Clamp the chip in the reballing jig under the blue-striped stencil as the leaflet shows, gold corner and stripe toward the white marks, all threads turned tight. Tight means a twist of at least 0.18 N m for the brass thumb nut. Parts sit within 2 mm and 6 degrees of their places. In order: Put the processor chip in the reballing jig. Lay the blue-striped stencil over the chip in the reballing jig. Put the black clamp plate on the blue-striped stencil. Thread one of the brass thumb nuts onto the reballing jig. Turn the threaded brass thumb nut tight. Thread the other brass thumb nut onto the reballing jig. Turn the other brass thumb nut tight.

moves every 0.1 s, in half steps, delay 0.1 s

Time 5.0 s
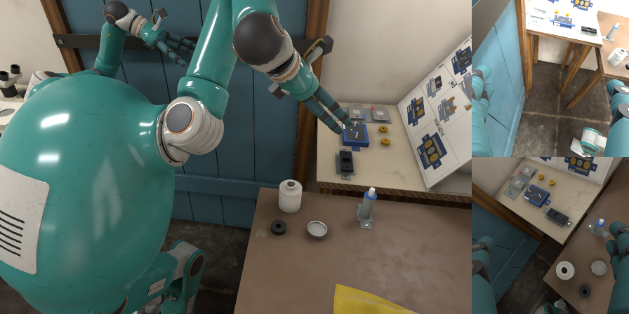C539 R535579390553571546544523413126t500425646i512574647m488574647e500531437 L457589487584551484488489401126t500575645i512426647m488426647e371620520

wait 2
L500504500497500500500
L499508499496502501500
L497512497493502501500
L497516494490502501500e484514496
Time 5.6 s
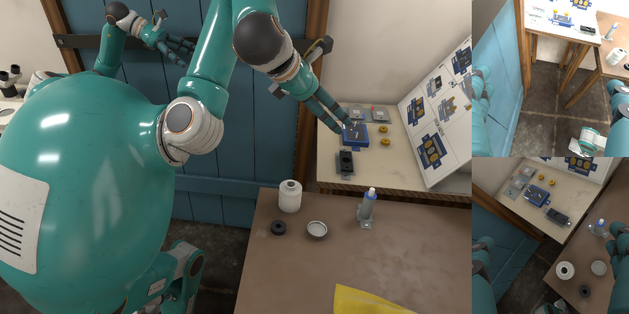C539 R535579390553571546544523413126t500425646i512574647m488574647e500531437 L457590487584552482487486402126t500575645i512426647m488426647e371621520

L496522493487504501500e477518494
L496526493484504501500e475524491
L493530493480504500500e472528486
L490532490476504501500e468532484
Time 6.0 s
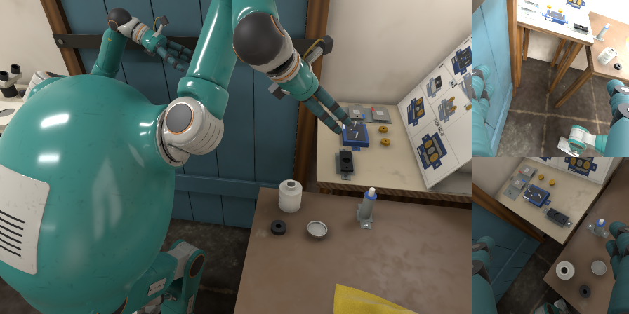C539 R535579390553571546544523413126t500425646i512574647m488574647e500531437 L456596485583550473484475405126t500575645i512426647m488426647e365626518

L489534489475504503500e465534481
L489536486472502503500e462534479
L486538486467502501500e455536474
L483540486465502501500e452538471
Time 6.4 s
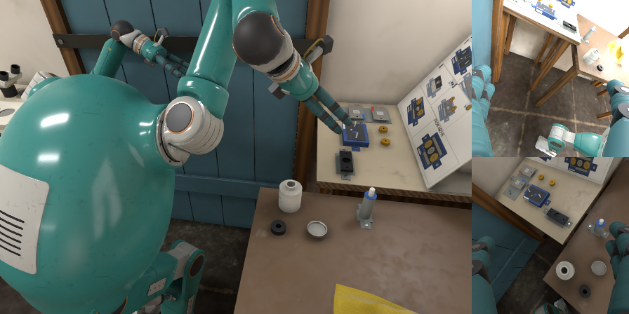C539 R535579390553571546544523413126t500425646i512574647m488574647e500531437 L454603482581544462483455413126t500575645i512426647m488426647e357634513

L482538487462500501500e448536467
L482536487459500501500e447536463
L480536489456498501500e442534459
L479536490453494501500e438530454
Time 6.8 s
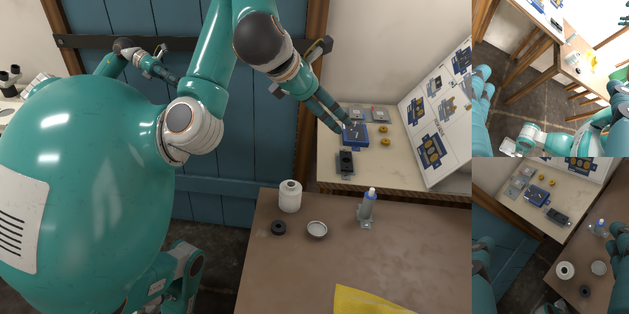C539 R535579390553571546544523413126t500425646i512574647m488574647e500531437 L449611479581531450484430430126t500575645i512426647m488426647e345641506

L476534493453490501500e434526450
L475534497450488501500e433522446
L475534503448486501500e431518442
L473536507446482502500e430510437
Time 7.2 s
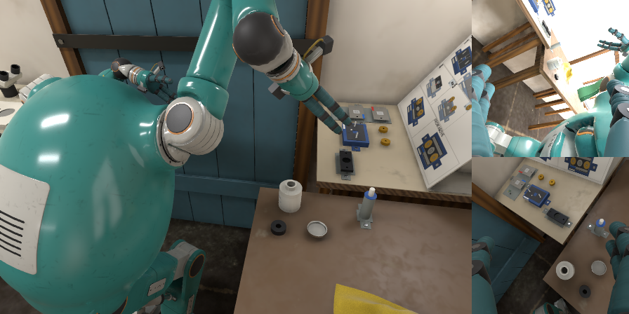C539 R535579390553571546544523413126t500425646i512574647m488574647e500531437 L444618479585513449490409460126t500575645i512426647m488426647e330646494

L470538513445480504500e431504436
L499500499500500500500 B500500500
hold
R499498501
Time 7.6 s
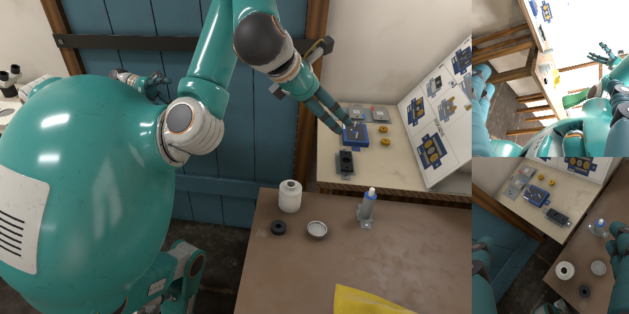C539 R535579390553571546544523413126t500425646i512574647m488574647e500531437 L443619479587509451491406467126t500575645i512426647m488426647e327647491

L499500499500500500500
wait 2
L499498501
L503496497504504499500e501488513
L509490492511508497500e503470531
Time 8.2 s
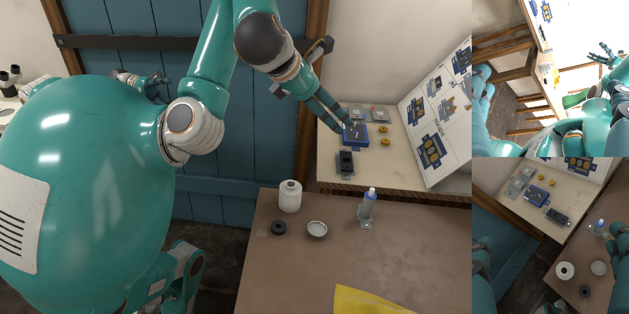C539 R535579390553571546544523413126t500425646i512574647m488574647e499531438 L443619479586509451491406467126t500575645i512426647m488426647e327646492

L514484486517510497500e507452547
L517482483521512499500e508436557
L517482486525512497500e507418561
L516482493528510497500e505406557
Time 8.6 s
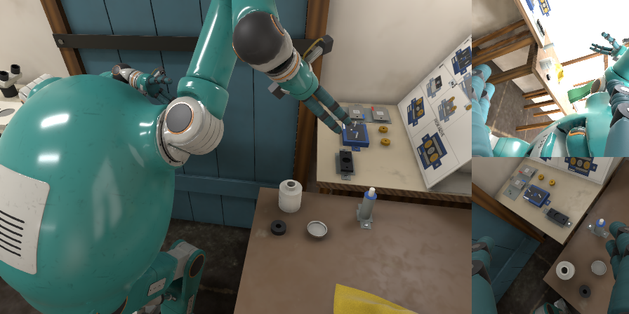C539 R535579390553571546544523413126t500425646i512574647m488574647e499531438 L446616475582514445486411456126t500575645i512426647m488426647e329633504

L513484502528508500500e502404548
L508486509525504500500e498404535
L504488516524500499500e491412523
L503488517518496499500e490428513
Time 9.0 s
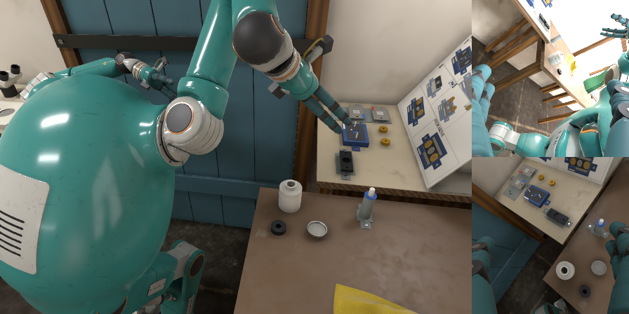C539 R535579390554571546544523413126t500425646i512574647m488574647e499531438 L449613476580525446483422440126t500575645i512426647m488426647e328612512

L501490516513496499500e491452506
L501494510508498500500e497474503
Le499488501
hold
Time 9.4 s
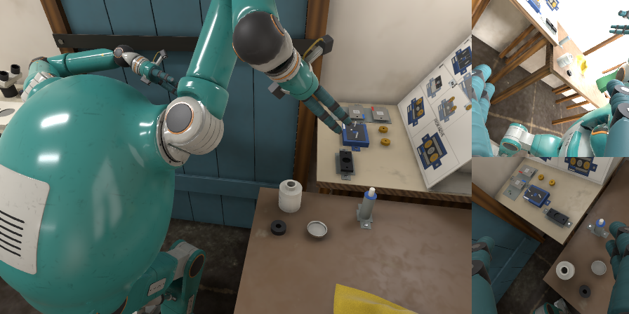C539 R535579390554571546544523413126t500425646i512574647m488574647e499531438 L449611479581529450484428433126t500575645i512426647m488426647e328605512

hold
hold
L497502500
L493510496503504503500
L486522491508510509500
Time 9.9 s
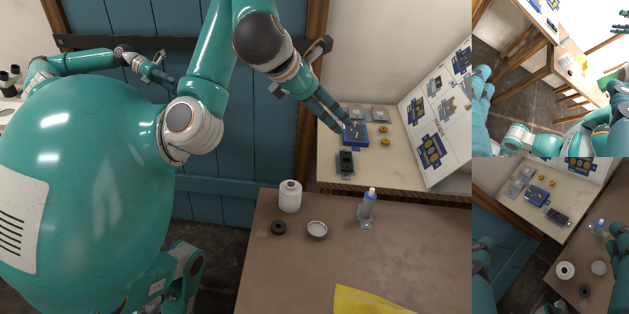C539 R535579390553571546544523413126t500425646i512574647m488574647e500531438 L449612479581529449484428433126t500575645i512426647m488426647e327605512

L476536487513514516500
L463550486517518523500e500498500
L452560485522524528500e501502501
L439568490525528534500e503498503
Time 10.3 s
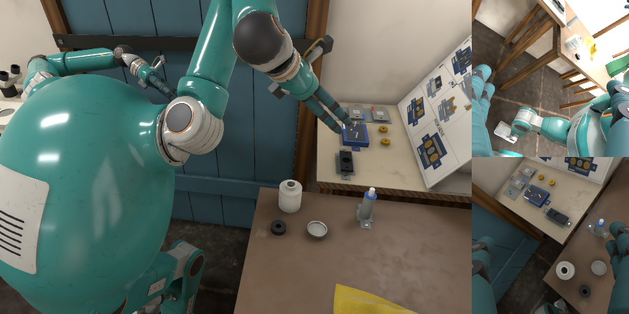C539 R535579390553571546544523413126t500425646i512574647m488574647e499531438 L442621476570545445485433427126t500575645i512426647m488426647e327605512

L426572497528530537500e501494501
L417574506529530541500e500500500
L411568515529530544500e504502501
L406560525528528545500e506498503
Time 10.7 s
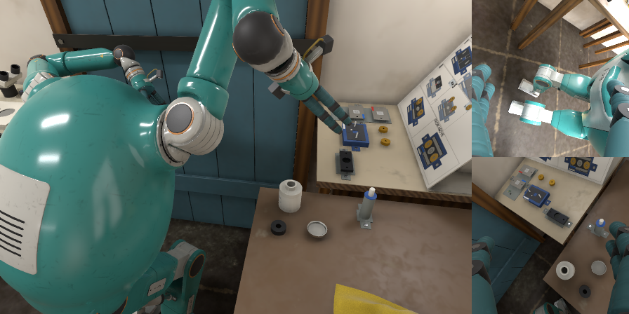C539 R535578390553571546544523413126t500425646i512574647m488574647e499531437 L425637476541573445485446417126t500575645i512426647m488426647e327604512

L405548532528526545500e503496503
L408536535528524543500e501498501
L416526535525522540500e506498503
L429516533521518536500e507500504
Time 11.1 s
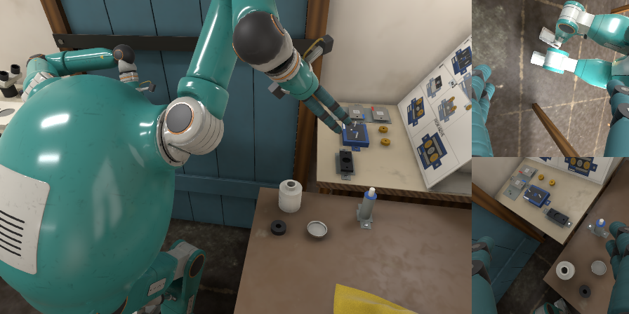C539 R535579390553571546544523413126t500425646i512574647m488574647e499531437 L404647484506590458485459410126t500575645i512426647m488426647e327604512

L445508529515512530500e504500504
L460504522511508520500e504500501
L476502513507506513500
L490500504
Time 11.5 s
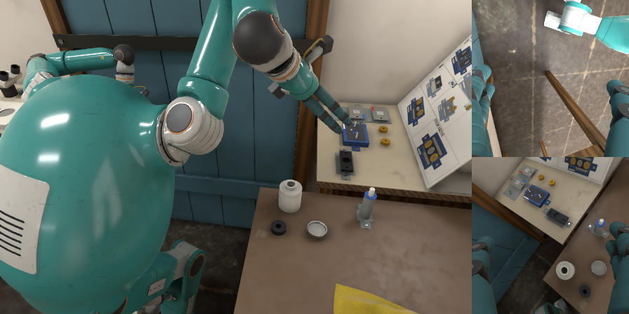C539 R535579390553571546544523413126t500425646i512574647m488574647e499531438 L393649490486594468484466407126t500575645i512426647m488426647e327603512

L499500501
L500500500
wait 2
L510500501501502496500
L535502505504504484500
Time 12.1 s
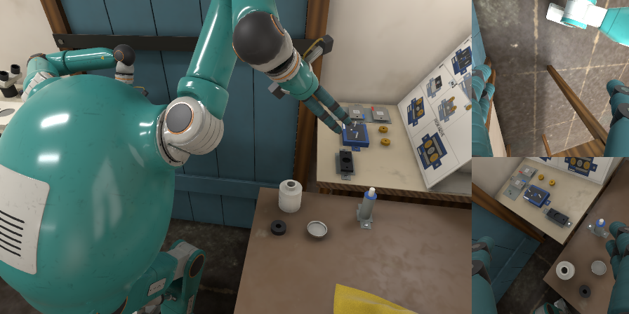C539 R535579390553571546544523413126t500425646i512574647m488574647e499531438 L392649490485594469483466407126t500575645i512426647m488426647e327604513

L572502508510510468500e520506511
L607498512517518449500e528508514
L637482511523524435500e537514517
L660460505526530424500e544516519
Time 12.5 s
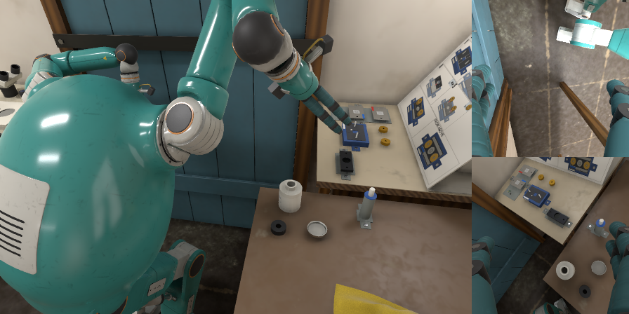C539 R535579390553571546544523413126t500425646i512574647m488574647e499531438 L411649492509597478467482407126t500575645i512426647m488426647e334606516

L667438496529534418500e549512519
L660418486529536418500e551510517
L639404476529536424500e547508516
L611404470527532434500e541506513
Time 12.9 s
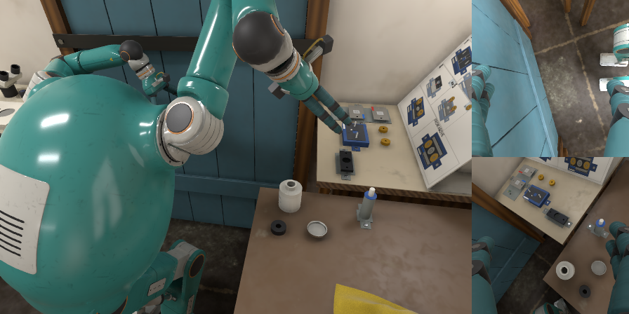C539 R535579390554571546544523413126t500425646i512574647m488574647e499531438 L446634490557581487446526420126t500575645i512426647m488426647e345608520

L578420468523526446500e532504507
L547448476513516465500e516504504
L520476489506508483500
hold
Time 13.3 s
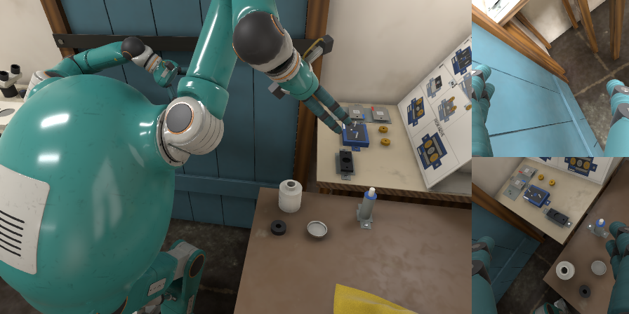C539 R535579390553571546544523413126t500425646i512574647m488574647e499531438 L461619484578560486447553434126t500575645i512426647m488426647e350609521

L500498500
hold
hold
L500502497499500499500
L501504490493502499500
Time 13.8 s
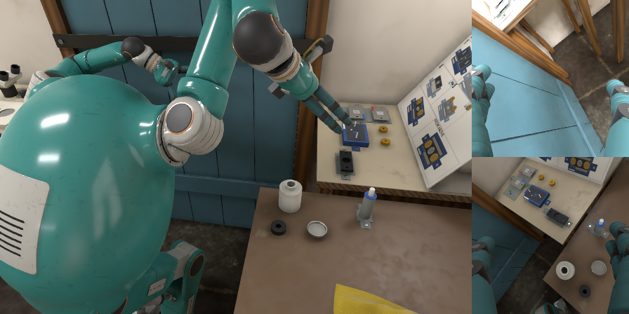C539 R535579390553571546544523413126t500425646i512574647m488574647e499531438 L461619484579559485447554435126t500575645i512426647m488426647e350609521

L503508477484506498500
L505510465476510498500
L507510451465512498500
L509506443453512495500e504538490
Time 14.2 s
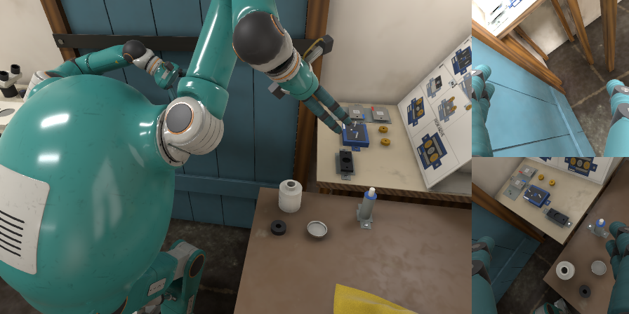C539 R535579390553571546544523413126t500425646i512574647m488574647e499531438 L462620478579556473444545431126t500575645i512426647m488426647e351614520

L509500438445512493500e500546486
L510492439435510491500e500556480
L515482446425506490500e500566475
L519474462418500488500e497572469
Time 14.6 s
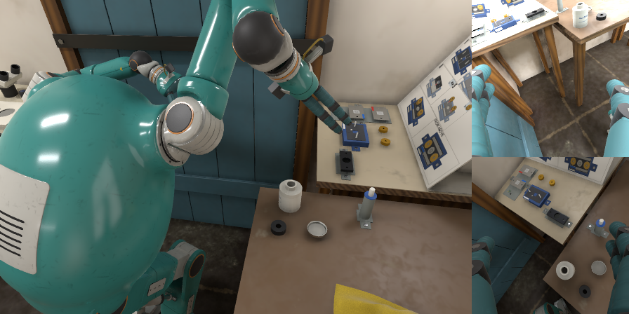C539 R535579390553571546544523413126t500425646i512574647m488574647e499531437 L464619464578534447440515422126t500575645i512426647m488426647e351626516

L521470485412492488500e495578460
L524474510407484491500e492582452
L528486540402476492500e489582443
L532508567401468499500e488582436
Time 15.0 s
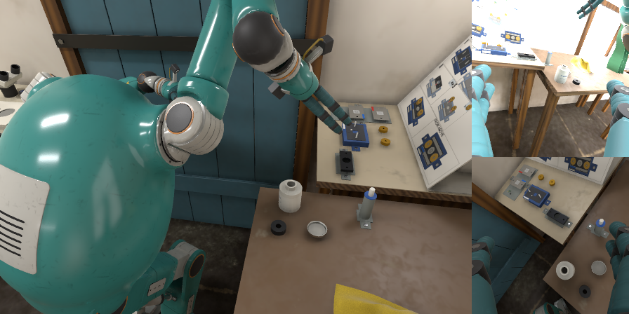C539 R535579390553571546544523413126t500425646i512574647m488574647e499531438 L469612463583490445445465424126t500575645i512426647m488426647e350642507

L530542588401460508500e486580426
L526580598401456516500
L518620595401454525500e482568414
L505656579405454532500e481562409
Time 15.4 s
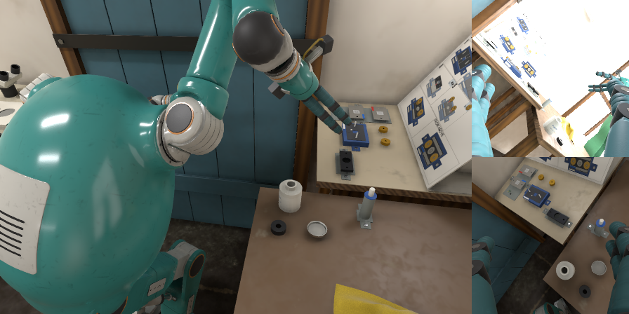C539 R535579390553571546544523413126t500425646i512574647m488574647e499531437 L476623483595472488469415457126t500575645i512426647m488426647e346658490

L491686554409458542500e479554408
L477702522413462546500e481546409
L466706488419470549500e482538411
L455698457423476550500e485530414
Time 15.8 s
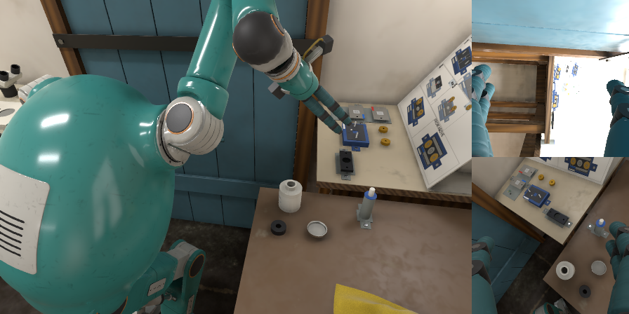C539 R535579390553571546544523413126t500425646i512574647m488574647e499531438 L473665494596508526504401517126t500575645i512426647m488426647e342668471

L448680430429484548500e486522418
L447656412436490543500e488516425
L448630405443494539500e491512433
L453600406449498534500e493508445
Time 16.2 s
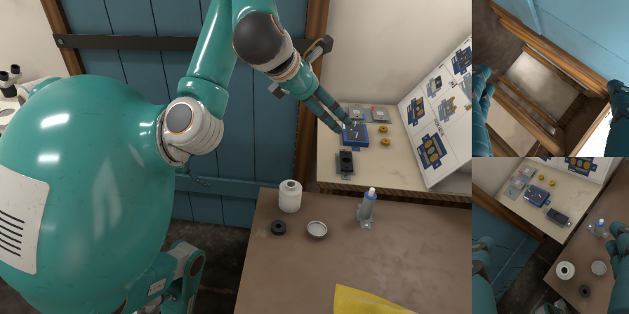C539 R535579390553571546544523413126t500425646i512574647m488574647e499531438 L462703478583552520530428563126t500575645i512426647m488426647e339672454

L458576412457500528500e495504455
L467554426467502521500e496502465
L476536447477502514500e499500476
L486520469486500508500
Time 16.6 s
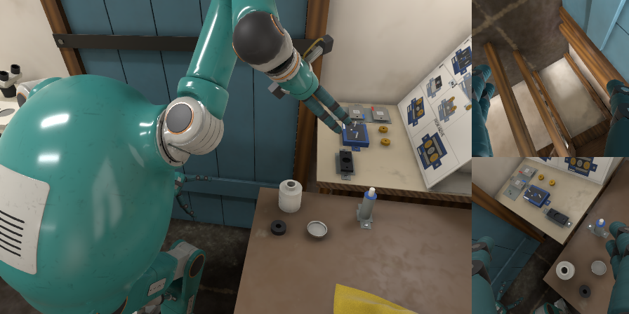C539 R535579390553571546544523413126t500425646i512574647m488574647e499531438 L453718460572570502541456580126t500575645i512426647m488426647e337672445

hold
hold
L500500500
L500500500
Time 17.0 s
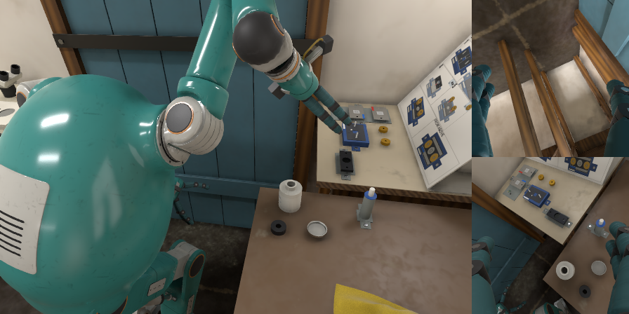C539 R535579390553571546544523413126t500425646i512574647m488574647e499531438 L452720458570571499542460582126t500575645i512426647m488426647e337672445

B500500499
B503500493
B510500481
B518500466
B525500452
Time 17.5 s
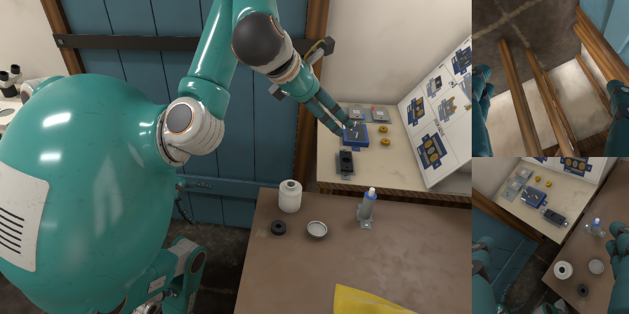C539 R536578387556571543539523411126t500425646i512574647m488574647e504531436 L457720459570571496546460579126t500575645i512426647m488426647e342672452

B530500441
B534499434
B537499429
B538499427
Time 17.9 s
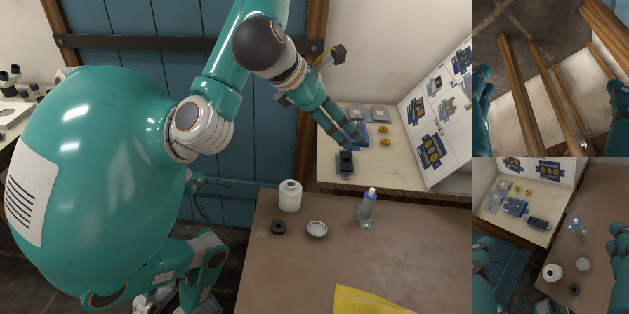C539 R540579375563571532522523405126t500425646i512574647m488574647e518531429 L477720460568571482560460569126t500575645i512426647m488426647e362672476

B537499428
B534499434
B530499442
B524500452
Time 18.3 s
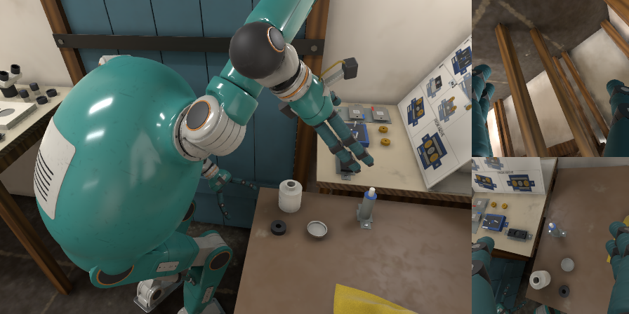C539 R542579361568571518502523403126t500425646i512574647m488574647e531531419 L497720458563571469573460556126t500575645i512426647m488426647e388672496

B517500465
B510500480
hold
hold
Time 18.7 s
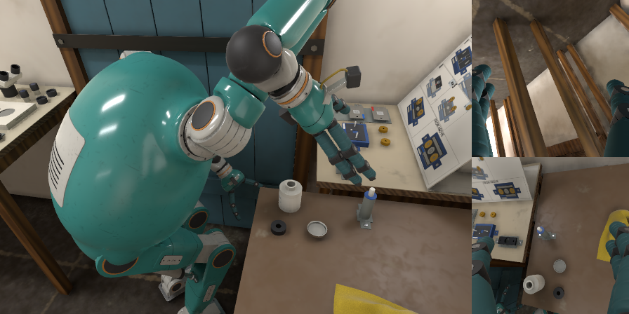C539 R542579356569571513495523403126t500425646i512574647m488574647e535531415 L504720456560572465577460550126t500575645i512426647m488426647e398672502

hold
hold
hold
hold
hold
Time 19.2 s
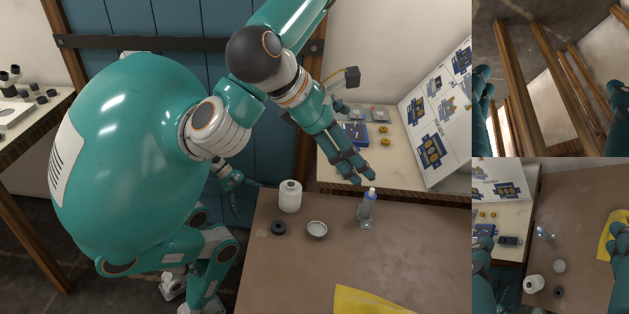C539 R542579357569571514496523403126t500425646i512574647m488574647e534531415 L503720456561571465576460550126t500575645i512426647m488426647e397672501

hold
R500500494497502500500
R500498483493508499500
R502494470486514497500
R500488458479518496500e506508509
R496482445470524496500e506512511
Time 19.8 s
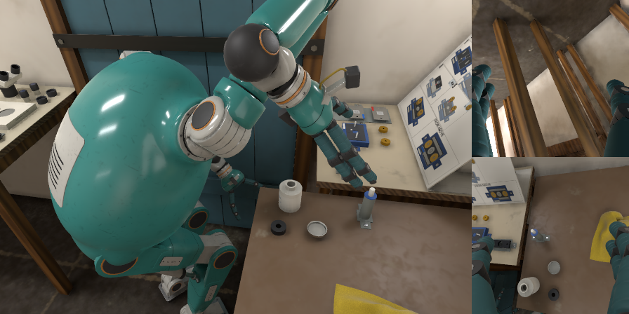C539 R542578352571571503489515402126t500425646i512574647m488574647e536532416 L503720456561571465576460550126t500575645i512426647m488426647e397672501

R491472433465532493500e511518514
R486460424459538490500e515522516
R478442418453544487500e518526516
R464424415448548484500e520528517
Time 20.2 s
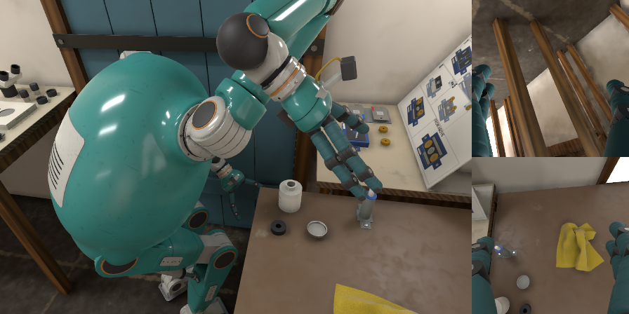C539 R540570336571562467465490407126t500425646i512574647m488574647e539536418 L503720456561571465576460550126t500575645i512426647m488426647e397672501

R450404420442554481500e521536519
R435390432444558477500e522540520
R427396446452560474500e521538516
R428432450472560472500e517530511
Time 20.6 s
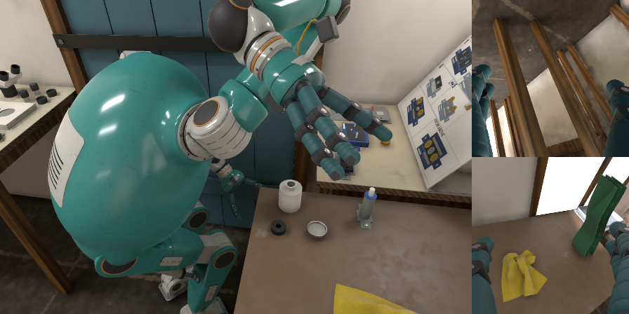C539 R527548319555530422430466438126t500425646i512574647m488574647e542543421 L503720456561571465577460550126t500575645i512426647m488426647e397672501

R438478449495558469500e518524502
R448514447509554469500e514516497
R451532447513554468500e513512496
R452534454510554470500e511512497
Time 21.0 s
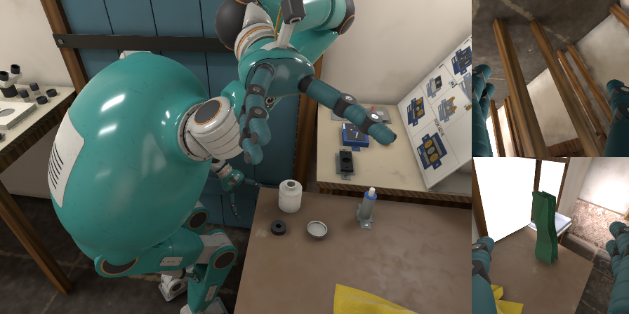C539 R513544307523519405405483474126t500425646i512574647m488574647e545546421 L503720456561571465576460550126t500575645i512426647m488426647e397672501

R458528463502550484500e506510503
R472516472493536510500e496504510
R490508482493522538500e480494522
R500502492494516557500e471490531
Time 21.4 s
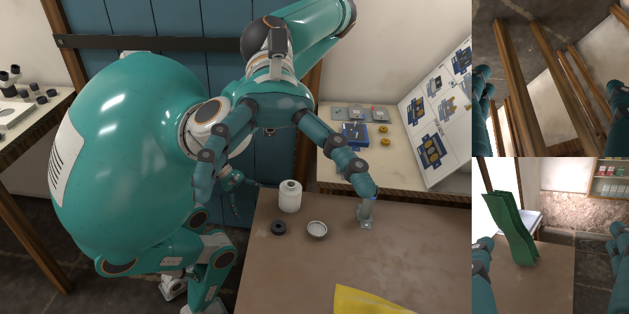C539 R504549300493517402401486505126t500425646i512574647m488574647e544546423 L503720456560571465577460550126t500575645i512426647m488426647e397672501

R504502499497514565500e466486534
R507502507500514562500e464488532
R517496517498514544500
R535486527490514515500e456494544
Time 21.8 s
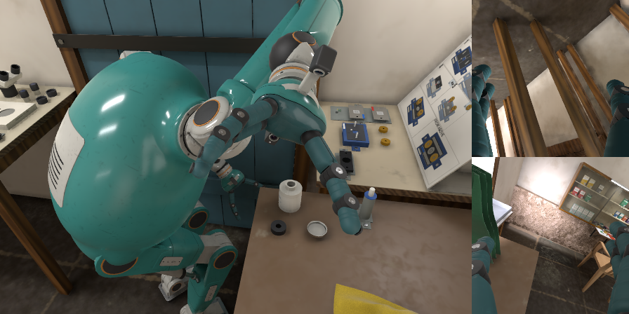C539 R505549301477509403418445515126t500425646i512574647m488574647e536544431 L503720456561571465576460550126t500575645i512426647m488426647e397672501

R553478540480510489500
R559476551476506470500e452510551
R558480558476504464500e449510548
R550486563479504464500e452510542
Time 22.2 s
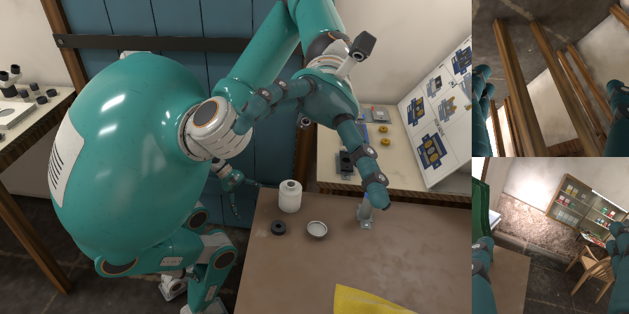C539 R516544310470498405415456528126t500425646i512574647m488574647e526546441 L503720456561571465576460550126t500575645i512426647m488426647e397672501

R543492564480504466500e456512538
R538498564483504469500e457512534
R531502562486502472500e459514529
R524504558489502474500e463512525
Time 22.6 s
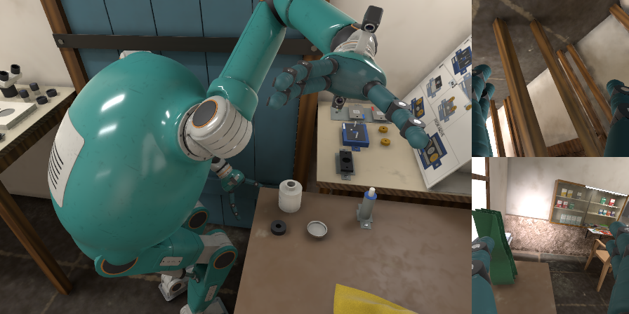C539 R525543324466491406408482535126t500425646i512574647m488574647e517549449 L503720456560571465577460550126t500575645i512426647m488426647e397672501

R518506552490502479500e467510521
R514508545493502482500e472508517
R510508538494502486500e477508514
R507506530494502489500e484506510
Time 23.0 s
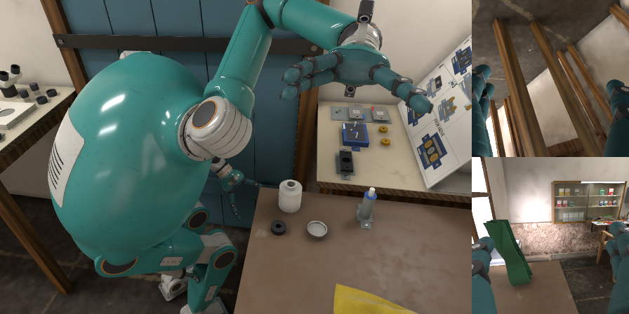C539 R529544335464490407407499536126t500425646i512574647m488574647e511551453 L503720456561571465576460550126t500575645i512426647m488426647e397672501

R504504521497502491500
R503502511
hold
R500500500500500500500
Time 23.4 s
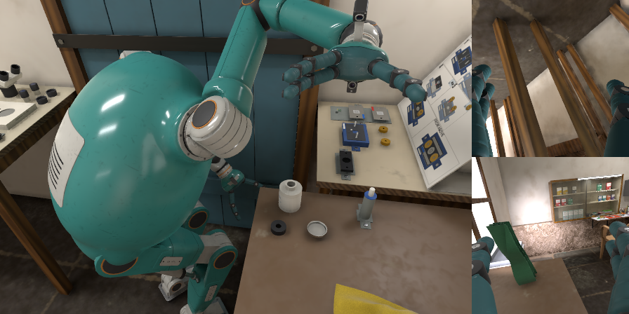C539 R530545339463490408407504537126t500425646i512574647m488574647e509552454 L503720456561571465576460550126t500575645i512426647m488426647e397672501

hold
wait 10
R496500496499508496500t500505500i500495500m500495500e523510497
R492500491497518489500t500512500i500488500m500488500e550522493
R487500487494528483500t500511500i500489500m500489500e576534484
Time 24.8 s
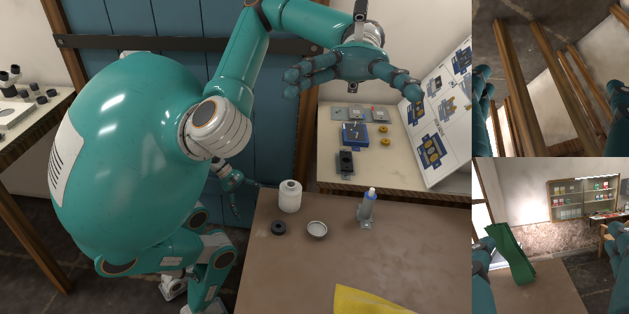C539 R528545338457491410410508543120t500431646i512567647m488567647e514554453 L503720456561571465576460550126t500575645i512426647m488426647e397672501

R482498484493536479500t500510499i500489499m500489499e588528470
R475496483489544474500t500507500i500489500m500489500e589514454
R470494484485548473500t500506500i500489500m500489500
R468490490482548473500t500506500i500488500m500488500
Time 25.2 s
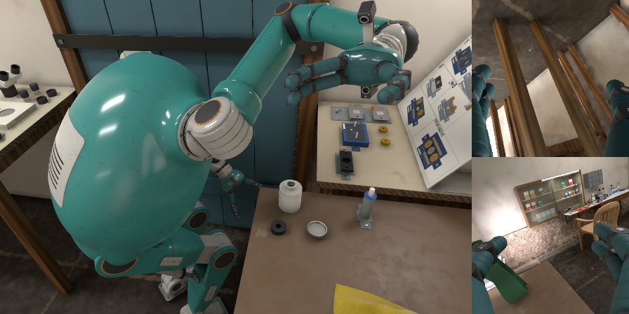C539 R523544336430494429430528566094t500442646i512553647m488553647e533558444 L503720456561571465576460550126t500575645i512426647m488426647e397673501

R466484497479548476500t500506500i500489497m500489497
R465480504475548477500t500507500i500489492m500489492
R465476510470548479500t500508499i500487485m500487485e557506435
R465470518468546481500t500509497i500488487m500488487
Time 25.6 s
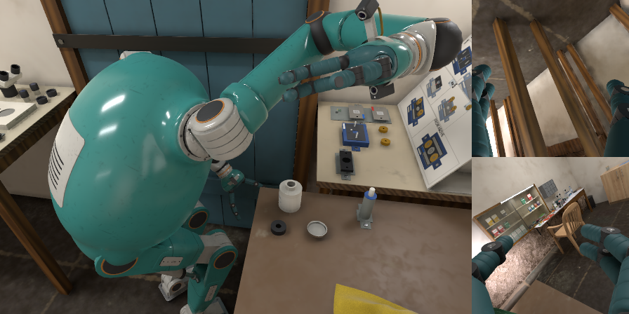C539 R515540337409498459464551578069t500450646i512537638m488537638e547560430 L503720456561571465576460550126t500575645i512426647m488426647e397673501

R464466527466544486500t500509493i500489492m500489492
R467466535463544488500t500509490i500490497m500490497
R470464541460544488500t500513487i500488499m500488499e533508445
R474462551460542491500t500511491i500488500m500488500
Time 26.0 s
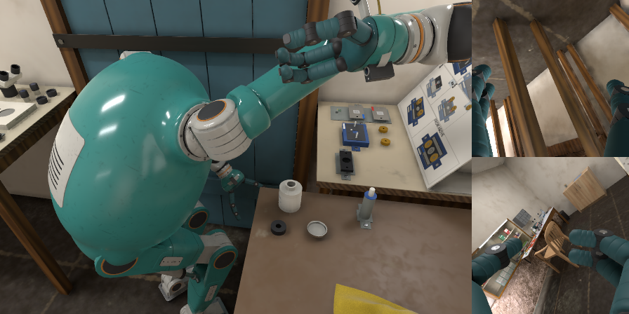C539 R508533345400501490494574567042t500464635i512523630m488523630e555562418 L503720456561571465576460550126t500575645i512426647m488426647e397672501

R477462559460542494500t500508495i500495500m500495500
R483466568458542497500t500506498i500496500m500496500
R487468575456540498500t500505500e516510465
R492472583458540500500t500507500e512510475
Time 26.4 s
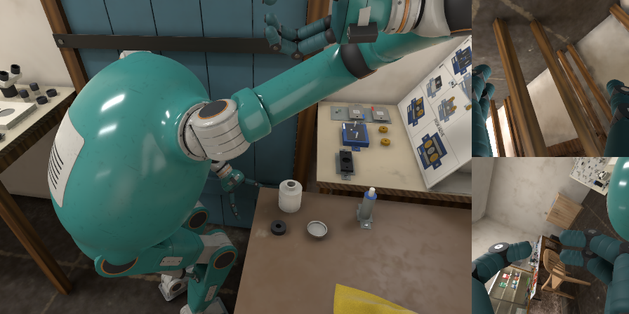C539 R505526360402507519514591540025t500474629i512516631m488516631e560565410 L503720456560571465577460550126t500575645i512426647m488426647e397672501

R495476589458540500500t500507500e513514473
R504484592458542503500t500506500e522532459
R511490596458542503500t500505500e529550438
R516498599459540504500t500501499i500498499m500498499e526550432
